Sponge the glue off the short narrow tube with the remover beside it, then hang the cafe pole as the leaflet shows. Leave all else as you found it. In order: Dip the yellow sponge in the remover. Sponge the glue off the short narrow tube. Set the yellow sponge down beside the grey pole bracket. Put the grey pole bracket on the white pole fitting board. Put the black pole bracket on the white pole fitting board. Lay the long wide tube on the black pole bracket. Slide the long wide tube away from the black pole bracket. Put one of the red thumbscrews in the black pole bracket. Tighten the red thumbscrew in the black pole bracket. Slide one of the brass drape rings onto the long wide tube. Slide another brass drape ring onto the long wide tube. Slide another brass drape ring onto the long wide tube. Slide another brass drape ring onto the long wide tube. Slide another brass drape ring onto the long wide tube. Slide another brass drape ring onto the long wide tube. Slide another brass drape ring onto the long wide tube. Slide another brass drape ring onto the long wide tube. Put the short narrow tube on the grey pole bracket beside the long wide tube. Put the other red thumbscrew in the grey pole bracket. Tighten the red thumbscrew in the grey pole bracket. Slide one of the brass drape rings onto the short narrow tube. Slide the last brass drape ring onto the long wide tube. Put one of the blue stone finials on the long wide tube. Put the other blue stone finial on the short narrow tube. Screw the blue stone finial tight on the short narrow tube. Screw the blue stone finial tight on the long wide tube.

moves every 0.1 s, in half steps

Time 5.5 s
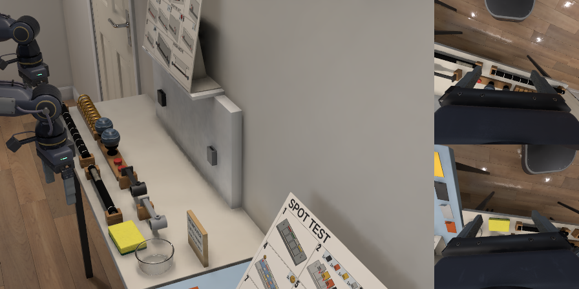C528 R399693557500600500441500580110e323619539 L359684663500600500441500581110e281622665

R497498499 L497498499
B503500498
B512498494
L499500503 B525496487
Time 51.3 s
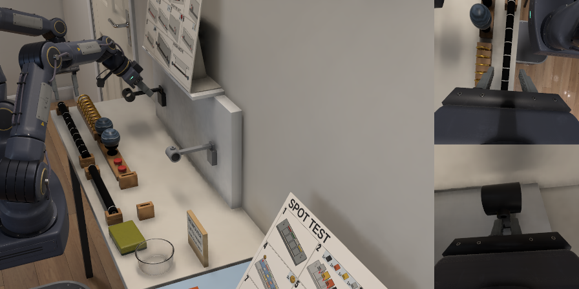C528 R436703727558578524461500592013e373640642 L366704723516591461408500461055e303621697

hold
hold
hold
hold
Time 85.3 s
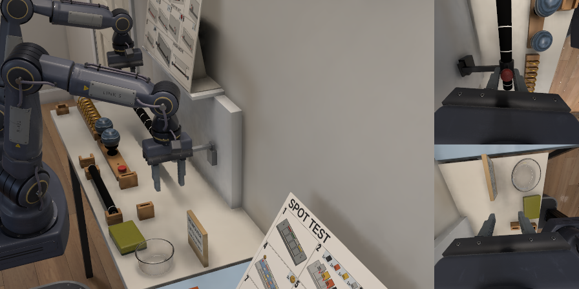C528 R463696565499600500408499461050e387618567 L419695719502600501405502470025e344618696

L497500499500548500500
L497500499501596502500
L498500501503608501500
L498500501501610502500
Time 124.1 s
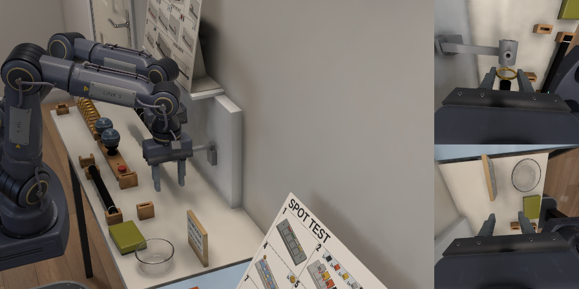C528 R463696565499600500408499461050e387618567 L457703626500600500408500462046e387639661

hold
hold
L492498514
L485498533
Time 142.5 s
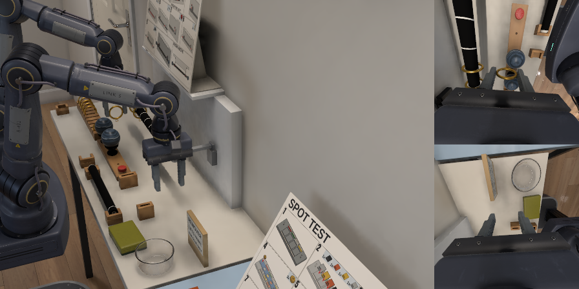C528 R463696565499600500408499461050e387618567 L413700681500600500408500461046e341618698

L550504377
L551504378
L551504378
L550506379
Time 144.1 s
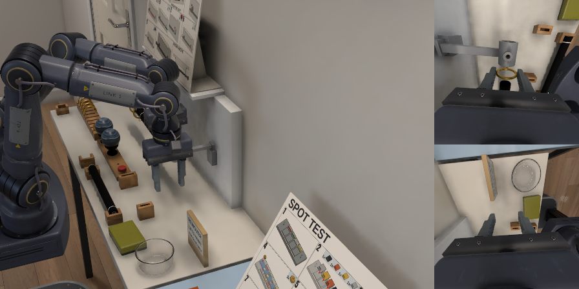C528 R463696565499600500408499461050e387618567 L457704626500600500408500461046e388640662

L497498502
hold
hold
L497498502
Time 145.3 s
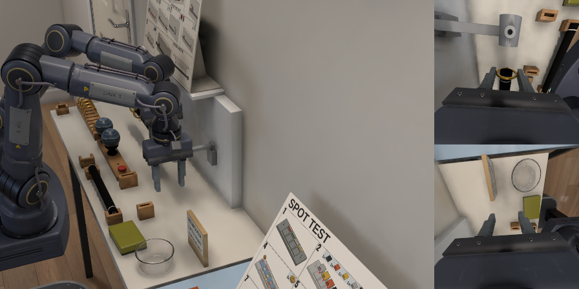C528 R463696565499600500408499461050e387618567 L453703636500600500408500461046e384635668

L453496607
L450496613
L451496618
L452496615
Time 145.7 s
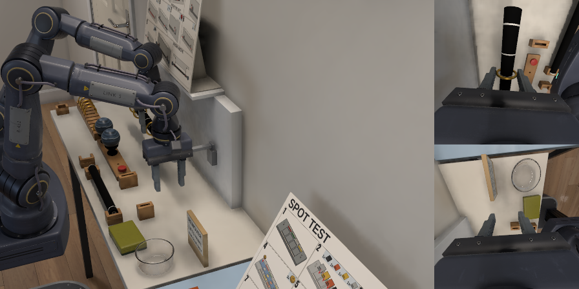C528 R463696565499600500408499461050e387618567 L443703660500600500408500462046e372627684

L453496607501498502500
L459496594
L471500567
L484504536500500500516
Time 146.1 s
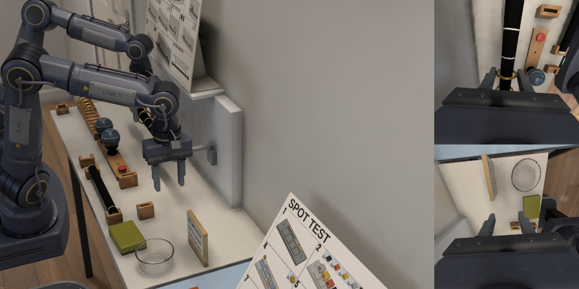C528 R463696565499600500408499461050e387618567 L436703676500600500408500461046e363623693

L492504514
hold
hold
hold
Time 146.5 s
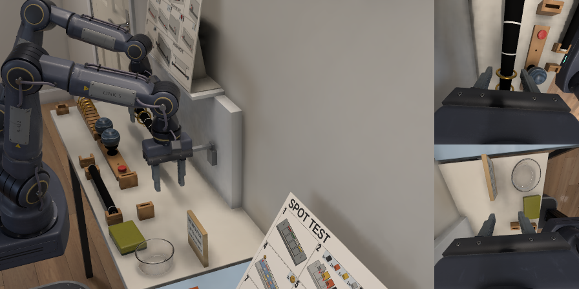C528 R463696565499600500408499461050e387618567 L436704678500600500408500461062e362623694

hold
hold
L498498501
hold
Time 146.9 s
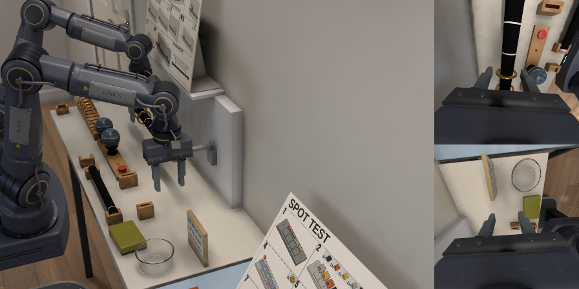C528 R463696565499600500408499461050e387618567 L436703678500600500408500461062e362623694

hold
L497480499
L494462499
L482444502
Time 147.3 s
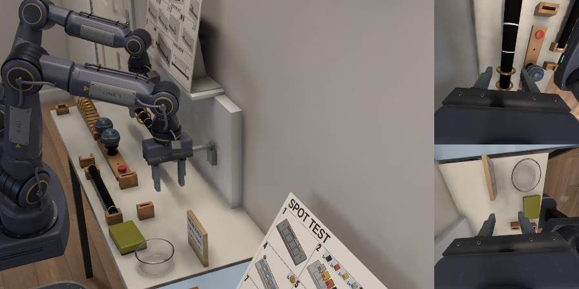C528 R463696565499600500408499461050e387618567 L435698678500600500408500461062e360623694

L466440507
L430454516
L397478527
L381494551
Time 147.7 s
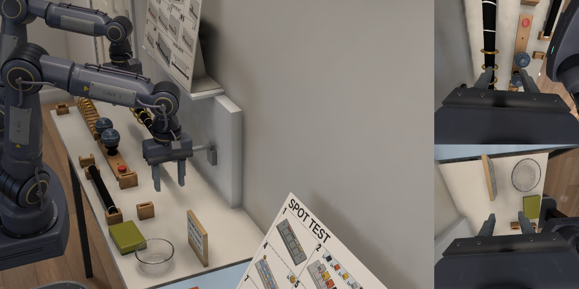C528 R463696565499600500408499461050e387618567 L419690682500600500408500461062e346619696

L384504575
L403516601
L424522613
L433524624
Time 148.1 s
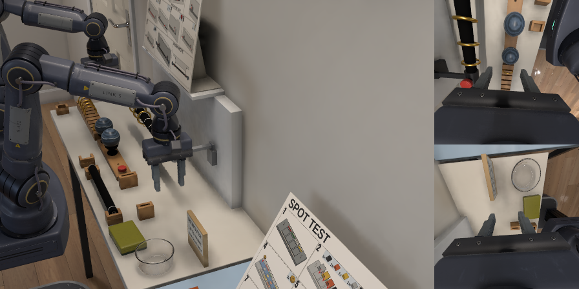C528 R463696565499600500408499461050e387618567 L401693701500600499408500461062e324618701

L436524625
L438526624
L440526622
L441536621
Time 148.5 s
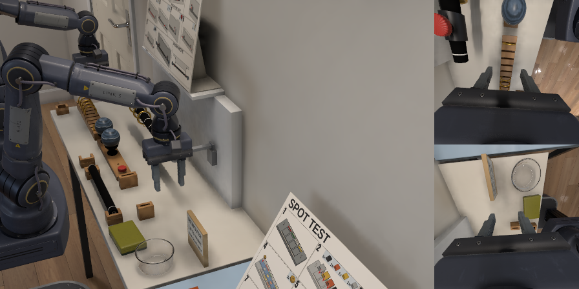C528 R463696565499600500408499461050e387618567 L387700731500600499408500461062e318619701

L444550615
L457570586
L471582556
L484572531
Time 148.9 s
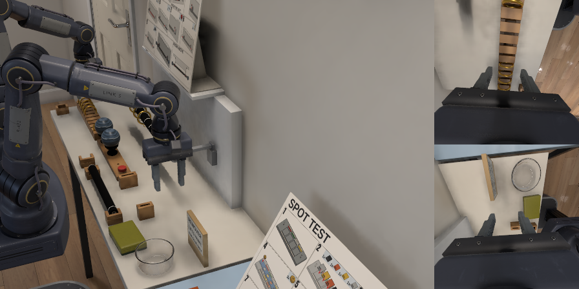C528 R463696565499600500408499461050e387618567 L379713746500600499408500461062e324619703

L492552514
L497524502
L499506498502502499500
hold
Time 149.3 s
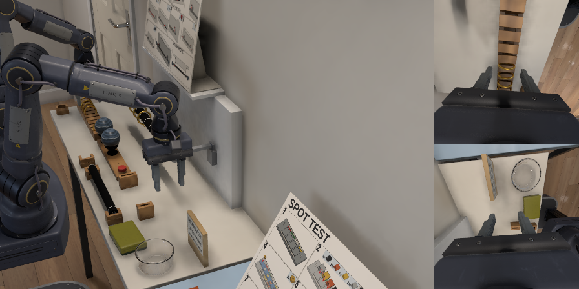C528 R463696565499600500408499461050e387618567 L378720748500600500408500462062e327620705

hold
hold
hold
L499500498
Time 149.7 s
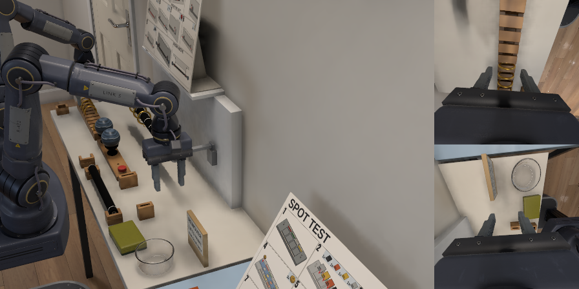C528 R463696565499600500408499461050e387618567 L378720748500600500408500462062e327620705

L501500497
hold
hold
hold
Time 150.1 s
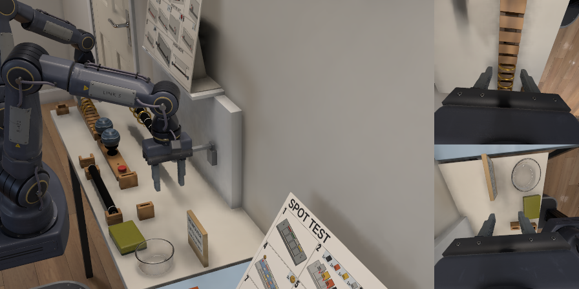C528 R463696565499600500408499461050e387618567 L378720748500600500408500462062e327620705

L497508499
L497520499
L496532500
L496540500
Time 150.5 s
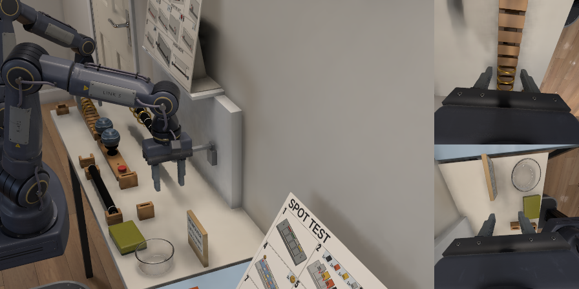C528 R463696565499600500408499461050e387618567 L378725748500600500408500462062e330620706

L496536498
L497526499500500500478
L497512499
hold
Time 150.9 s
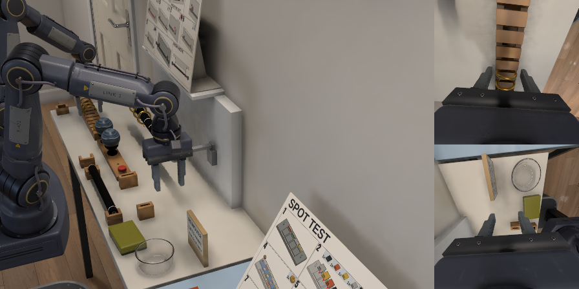C528 R463696565499600500408499461050e387618567 L378730748500600500408500462060e333621708

hold
hold
hold
hold
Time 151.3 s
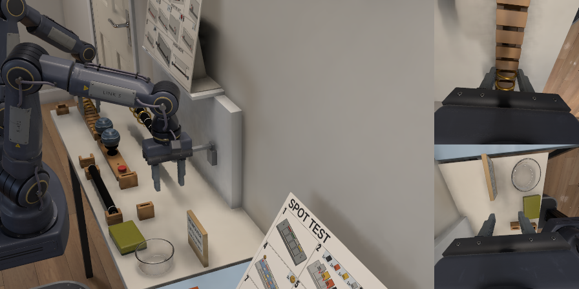C528 R463696565499600500408499461050e387618567 L378730748500600500408500462046e333621708

L499482498500500500493
L499460498500500500504
L500426500
L501398497
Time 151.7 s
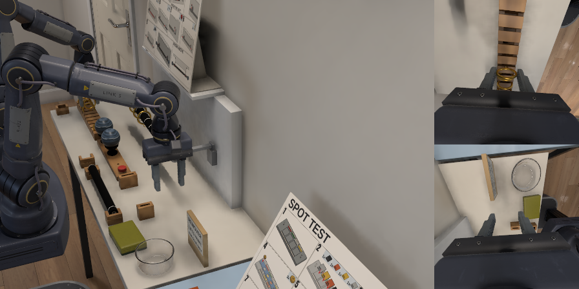C528 R463696565499600500408499461050e387618567 L378722748500600500408500462046e328620705

L506388487
L514392470
L535424438
L552462409
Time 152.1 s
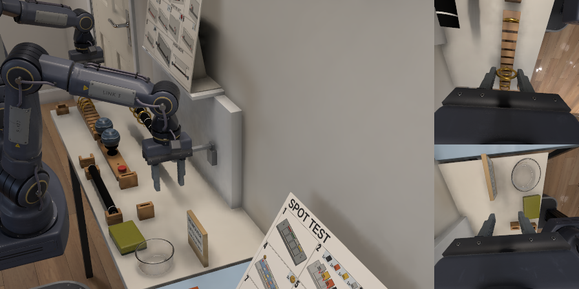C528 R463696565499600500408499461050e387618567 L383700739500600500408500462046e318619701

L563484390
L565494382
L565500382
L565502377
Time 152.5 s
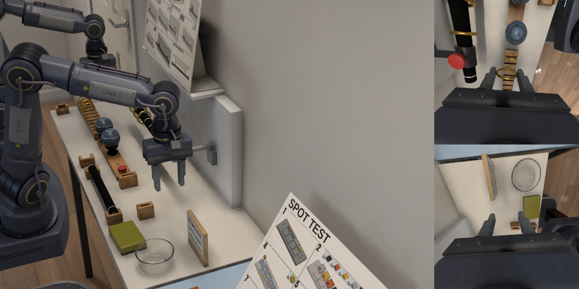C528 R463696565499600500408499461050e387618567 L398699714499600500408500462046e322619702

L560504378
L559504379
L558504374
L554504372
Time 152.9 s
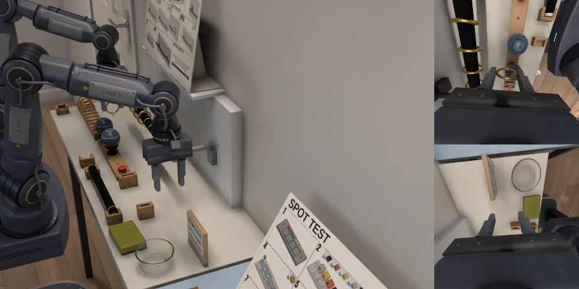C528 R463696565499600500408499461050e387618567 L411700687499600500408500462046e335618700

L552504376
L552506376
L552506376
L553506373
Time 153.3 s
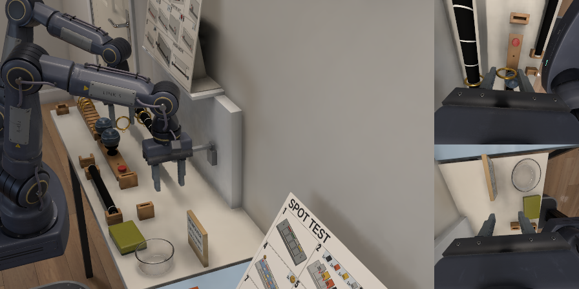C528 R463696565499600500408499461050e387618567 L423701660499600500408500462046e352619692

L552506376
L552506376
L553504377
L554504382
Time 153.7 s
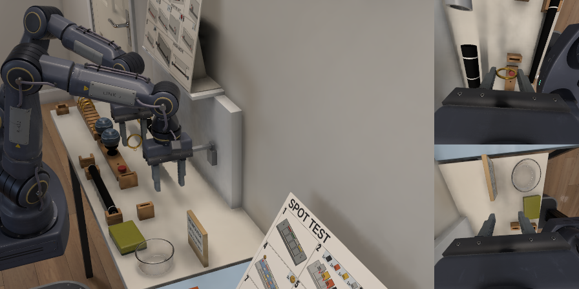C528 R463696565499600500408499461050e387618567 L434703633499600500408499462046e369624676

L558504405
L564504436
L574502482
L578500515
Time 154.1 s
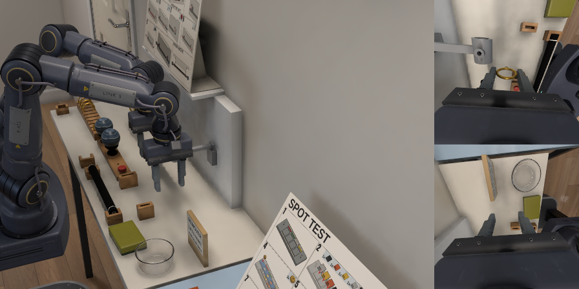C528 R463696565499600500408499461050e387618567 L449704622499600500408499462046e382634663

L564498526
L542498521
L519498512
hold
